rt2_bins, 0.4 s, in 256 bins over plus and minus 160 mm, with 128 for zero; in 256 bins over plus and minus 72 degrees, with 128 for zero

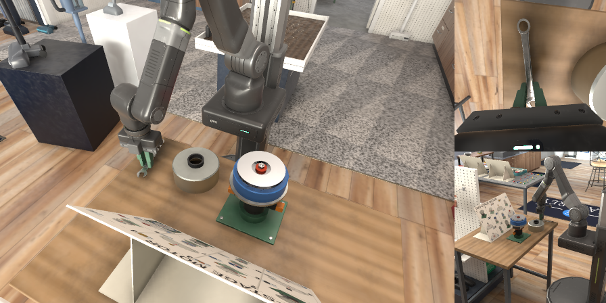R 470 -151 21, 0 0 -100, -20 98 0, 14. Base. Camera 884 291 614, -67 -28 -69, -42 91 4

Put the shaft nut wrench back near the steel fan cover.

0 128 128 124 128 128 128 180 128 128 128
